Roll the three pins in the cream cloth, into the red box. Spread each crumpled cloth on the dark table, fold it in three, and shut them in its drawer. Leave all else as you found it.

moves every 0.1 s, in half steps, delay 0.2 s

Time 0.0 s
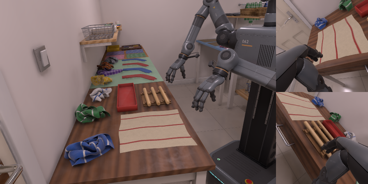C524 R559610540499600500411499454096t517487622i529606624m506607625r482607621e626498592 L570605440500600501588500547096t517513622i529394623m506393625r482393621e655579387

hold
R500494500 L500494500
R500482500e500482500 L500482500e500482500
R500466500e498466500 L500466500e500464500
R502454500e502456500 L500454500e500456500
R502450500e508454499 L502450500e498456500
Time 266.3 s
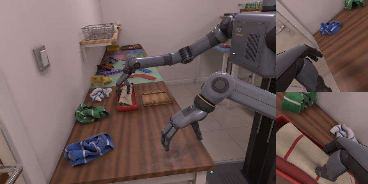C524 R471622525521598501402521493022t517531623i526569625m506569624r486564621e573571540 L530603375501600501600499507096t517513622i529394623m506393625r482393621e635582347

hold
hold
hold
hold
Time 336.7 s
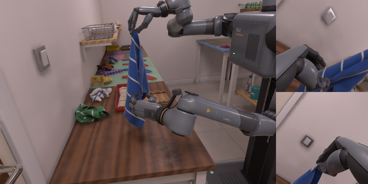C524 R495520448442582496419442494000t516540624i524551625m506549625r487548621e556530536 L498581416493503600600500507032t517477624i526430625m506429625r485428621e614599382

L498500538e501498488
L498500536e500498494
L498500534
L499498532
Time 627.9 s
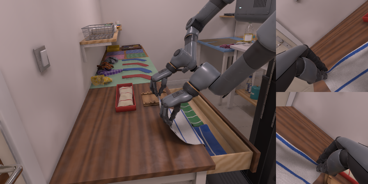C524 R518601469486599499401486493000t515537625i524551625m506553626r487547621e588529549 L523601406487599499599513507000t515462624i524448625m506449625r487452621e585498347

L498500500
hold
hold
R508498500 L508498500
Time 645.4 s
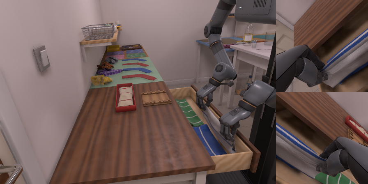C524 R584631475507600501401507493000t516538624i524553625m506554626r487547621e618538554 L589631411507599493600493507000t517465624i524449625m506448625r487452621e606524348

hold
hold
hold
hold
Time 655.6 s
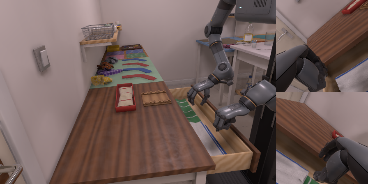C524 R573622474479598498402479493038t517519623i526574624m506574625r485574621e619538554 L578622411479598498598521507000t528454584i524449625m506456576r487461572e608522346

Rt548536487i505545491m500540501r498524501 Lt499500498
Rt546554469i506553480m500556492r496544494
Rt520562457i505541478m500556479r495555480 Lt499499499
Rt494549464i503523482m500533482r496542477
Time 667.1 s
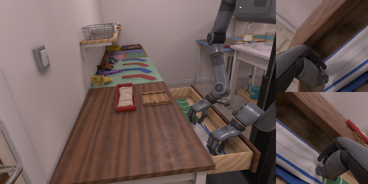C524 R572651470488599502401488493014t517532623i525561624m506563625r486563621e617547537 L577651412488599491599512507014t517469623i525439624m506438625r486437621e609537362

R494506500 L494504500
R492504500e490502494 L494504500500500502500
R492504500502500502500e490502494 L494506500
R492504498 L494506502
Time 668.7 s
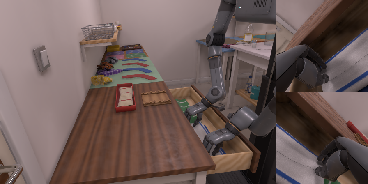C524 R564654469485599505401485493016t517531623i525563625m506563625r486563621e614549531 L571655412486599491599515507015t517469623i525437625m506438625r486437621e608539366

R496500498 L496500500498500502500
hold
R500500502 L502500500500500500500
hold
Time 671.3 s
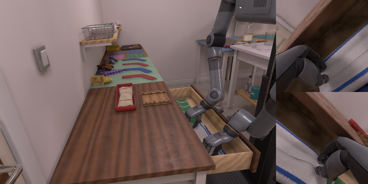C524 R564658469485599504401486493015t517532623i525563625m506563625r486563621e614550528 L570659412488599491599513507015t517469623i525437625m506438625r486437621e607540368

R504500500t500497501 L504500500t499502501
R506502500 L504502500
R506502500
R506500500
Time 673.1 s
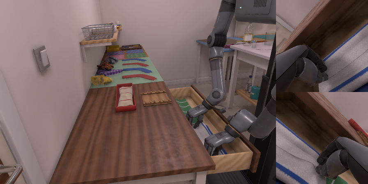C524 R567658469485599504401486493005t516535624i524556625m506556625r487555622e615550528 L572659412488599491599513507004t517464624i524444625m506444625r487444621e608541368

Rt500505500i499494499m500494500r500495500 Lt500491499i499506499m500508499r500506500
Rt501505500m500495500 Lt501490497m500505497
R500502500t501506500 Lt502481493i499510496m500507496
Rt501508499m500498499 Lt504472488i499515493m500510494
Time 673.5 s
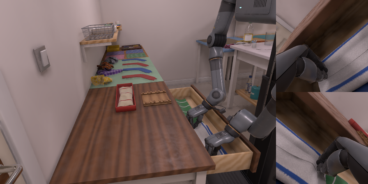C524 R567658469485599504401486493000t516539624i524550625m506550625r487549621e615550528 L572659412488599491599513507000t516461625i524449625m506447627r487451621e608541368

Rt502510497i500495498m500497498 Lt504473488r500501500
Rt503519493i499490496m500494497
Rt504526488i499486493m500492495 Lm500506497
Rt504527488
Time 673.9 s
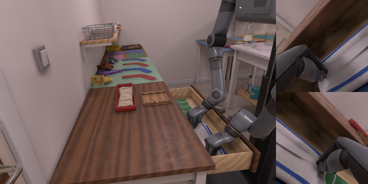C524 R567658469485599504401486493000t516540625i524548624m506548625r487548621e615550528 L572659412488599491599513507000t514458624i524453624m506451624r487452621e608541368

Rt505525489
Ri499485493
R500502500
L500502498
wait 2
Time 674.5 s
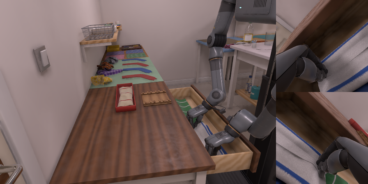C524 R567658469485599504401486493000t515543624i524549624m506549625r487548621e615550528 L572659412488599491599513507000t514458624i524453624m506451624r487452621e608541368

hold
R500502500
hold
L500502500
hold
R500502500
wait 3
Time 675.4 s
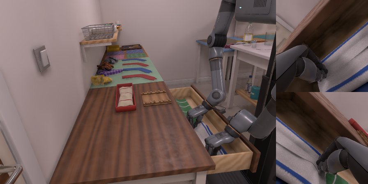C524 R567659469485599504401486493000t515543624i524549624m506549625r487548621e615550528 L572659412488599491599513507000t514458624i524453624m506451624r487452621e608541368

hold
hold
hold
hold
R500502500
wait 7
R498500500 L500500500
R498496500500500502500 L498496500500500502500
R498494500 L498494500
R500492500500500502500 L498492500500500504500
R500490500500500504500 L498492500
R498490500 L498492500500498504500
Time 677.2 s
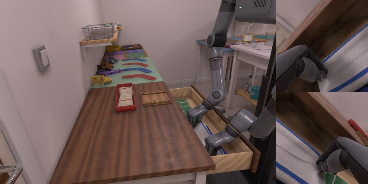C524 R566658469484599504401485493000t515543624i524549624m506549625r487548621e615550528 L572658412487599490599514507000t514458624i524453624m506451624r487452621e608541368

R498492500500500502500 L498492500500500504500
R498492500500500504500 L500492500500500504500
R500492500 L500492500500500504500
R500494500 L500494500
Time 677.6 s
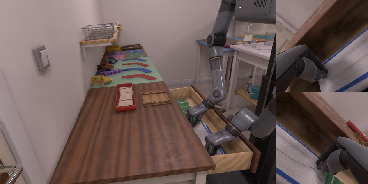C524 R566656469482598504402482493000t515543624i524549624m506549625r487548621e615550529 L571656412484598490598517507000t514458624i524453624m506451624r487452621e608540367

L500496500500500502500t502499500i500496501m500498501r500496500
hold
hold
Lt501497499i500501499m500500499
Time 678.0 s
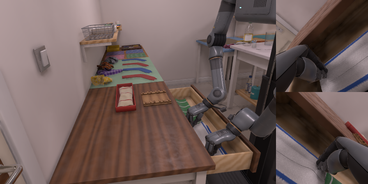C524 R566655469481598504402481493000t515543624i524549624m506549625r487548621e615549530 L571655412482598490598519507000t515459624i524449625m506450625r487451621e609540367

Lt501497499
hold
Lt501497499i500502499
R502498498 Lt501496499i500503499m500501500
hold
R500500500
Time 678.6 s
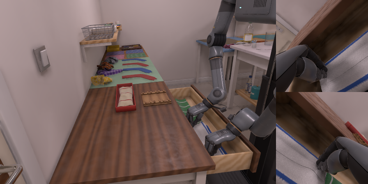C524 R566655469481598504402481493000t515543624i524549624m506549625r487548621e615549530 L571655412482598490598519507000t516458624i524448625m506449624r487448621e609540367

Lt501497499
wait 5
Lt501497499i500502500
hold
hold
Lt501498499i500502499
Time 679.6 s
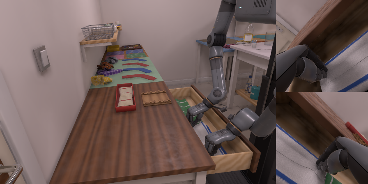C524 R566655469481598504402481493000t515543624i524549624m506549625r487548621e615549530 L571655412482598490598519507000t516458624i524448625m506449625r487448621e609540367

hold
Lt501497499
Lt501496499
Li500502499
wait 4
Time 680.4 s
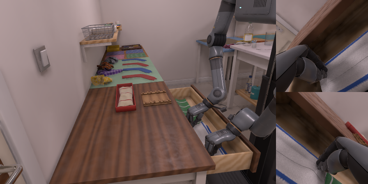C524 R566655469481598504402481493000t515543624i524549624m506549625r487548621e615549530 L571655412482598490598519507000t516459624i524448625m506449624r487448621e609540367

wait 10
Li500502500
hold
Lt500497499
Li500501499
Lt500498499
Lt501497499
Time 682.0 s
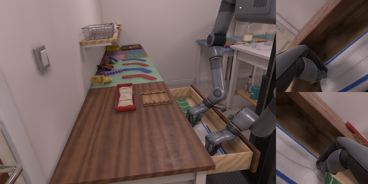C524 R566655469481598504402481493000t515543624i524549624m506549625r487548621e615549530 L571655412482598490598519507000t516459624i524448625m506449624r487448621e609540367

Li500502499
Lt501496498
R500500500498500502500t504522490i499487494m500493496r500501500 Lt501497499i500501500m500500499r500499500
R502498498t503508496i500499499m500504500r499508500 Lt500505500i501494501m500493500r499492500
R502496498498500500500t502487500i501514501m500515500r498518501 L502500500t500516500i501484501m500482502r499487500
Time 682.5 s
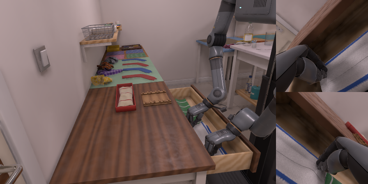C524 R566655468481598504402481493000t515543624i524549624m506549625r487548621e615549530 L571655412482598490598519507000t516458623i524448625m506449624r487448621e609540367

R502496498498500500500t502479501i502519501m500520500r498520501 L504500500500500502500t500521501i502483501m500481501r499485500
R502498498498500502500t501480501m500513500r499512500 L504498500t500515500i501486499r499491499
R504498498498500502500i501511499m500510500r499508499 L504498500m500494499r499492500
R504496498496500500500
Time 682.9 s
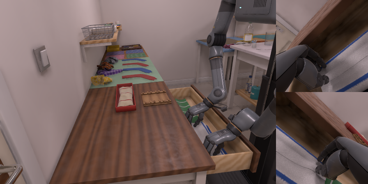C524 R566654468480598502402480493020t517529624i525564625m506565625r486566622e615549530 L572655412481598490598519507027t516475624i525432626m506431625r486434621e609540367

R502496498 L504500500t501500500i500499500
R502498498498500502500 L504500500500500502500
R502498498498500502500r500501500 L504500500i500501500r500499500
R502498498 L504498500
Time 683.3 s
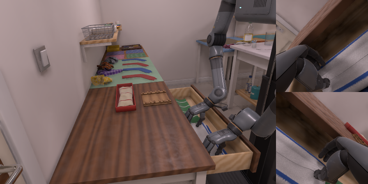C524 R567653467480598500402480493033t517522624i526571624m506572625r485571621e616549531 L572655412481598490598519507035t516479623i526427625m506428625r485429621e609540367

R502496498498498500500
R502496498 L502500500
R502498498498500500500
R500500498
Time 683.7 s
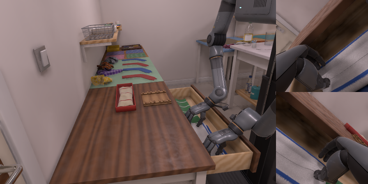C524 R568653467479598499402479493034t517522624i526572624m506572625r485572621e616549532 L573655412480598490598520507034t517478623i526428625m506428625r485428621e610541367

hold
hold
R500502500 L502502500
R500504500 L502504500500500502500
R502506500 L502506500
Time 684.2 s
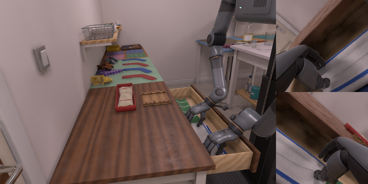C524 R568653467479598498402479493034t517522624i526572624m506572625r485572621e616549532 L573655412480598490598520507034t517478623i526428625m506428625r485428621e610541367

R502506500 L500506502
R500506500 L500506500
R500506500 L500506500
R500506500 L502506500
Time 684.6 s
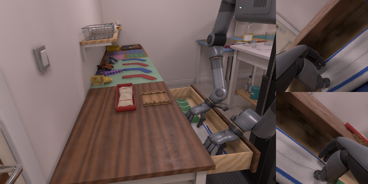C524 R568654467479598498402479493034t517522624i526572624m506572625r485572621e616549531 L573656412480597490597521507034t517478623i526428625m506428625r485428621e610541368

R500506500
L500502500
hold
hold
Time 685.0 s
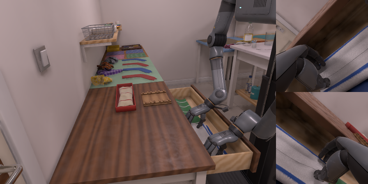C524 R568655467479598498402479493034t517522624i526572624m506572625r485572621e616550530 L574657412480597490597521507034t517478623i526428625m506428625r485428621e611542369

hold
R498500502 L498500500
R496500500 L494500500
R494500500 L492500500
R494500500 L494500500
R494500500 L494500500
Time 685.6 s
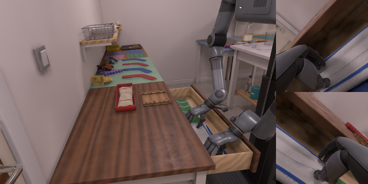C524 R567655467479598498402479493034t517521624i526572624m506572625r485572621e616550529 L573657412480597490597521507034t517478623i526428625m506428625r485428621e611542369

R494500500 L494500500
R496500500 L494500500
R496500500 L494500500
R496500500
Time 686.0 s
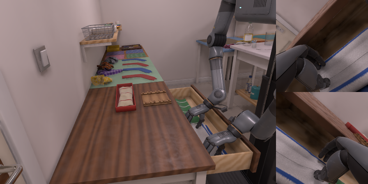C524 R566655467479598498402479493034t517521624i526572624m506572625r485572621e615550529 L572657412480597490597521507034t517478623i526428625m506428625r485428621e610542369

hold
hold
hold
R498498500500500502500
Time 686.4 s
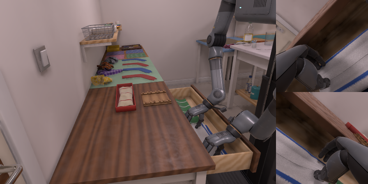C524 R565655467479598498402479493034t517521624i526572624m506572625r485572621e615550529 L571658412480597490597521507034t517478623i526428625m506428625r485428621e610542369

R498496500500500504500
R496496500
R496496500500500504500
R496496500
R496496500500500504500
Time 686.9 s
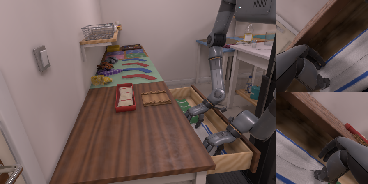C524 R565655466478597498403477493034t517521624i526572624m506572625r485572621e615550529 L571658412480597490597521507034t517478623i526428625m506428625r485428621e610542369

R496496500500500504500
R496496500
R498498500500500502500
hold
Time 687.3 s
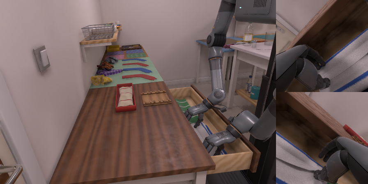C524 R564654466475597498404475493034t517521624i526572624m506572625r485572621e615550529 L571658412480597490597521507034t517478623i526428625m506428625r485428621e610542369

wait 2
Rt500501500m500499500r500499500 L500498500
Rt500506500i500496501m500494500r500495500 L500496500498502500500
L500494500
R498500500t500505500i500495500m500494500r500495500 L502492500
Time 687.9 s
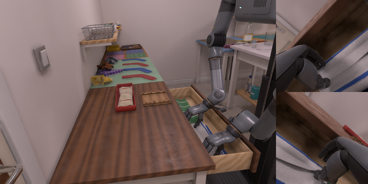C524 R564653466474596498404474493034t517522624i526572624m506572625r485572621e615550529 L571657412480597490597521507034t517478623i526428625m506428625r485428621e610542369

R498498500500500502500t500504500i499493500m500494500r500495500 L502494500
Rt500504500i499493500m500494500r500495500 L504496500
R500500500t500504500i499494500m500494500r500494500
Rt500505500i499493500m500494500r500494500 L504498500
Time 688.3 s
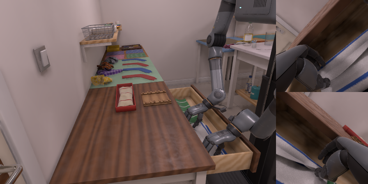C524 R563653466473596498404473493021t517528624i525566625m506564625r486566621e614550529 L571656412480597489598521506034t517478623i526428625m506428625r485428621e610541368

R498500500500500502500t500505500i499493500m500494500r501494500 L504498502
Rt500505500i499493500m500494500r501494500 L504498502e494498502
Rt500505500i499492499m500494499r501494500 L504500504
Rt500505499i499492498m500494499r501494500 L504500506
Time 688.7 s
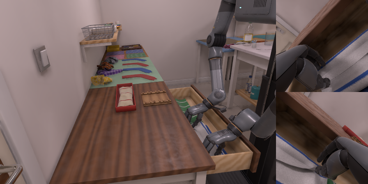C524 R563653466472596498404472493007t517534624i524557626m506556625r486558621e614550528 L572656412480597489598521506034t517478623i526428625m506428625r485428621e610541368

R500500500500500502500t500505500m500494500r501494500 L506500506
Rt500505500r500495499 L506500506
Rt500506500m500498500 L506500506
Rt500508499
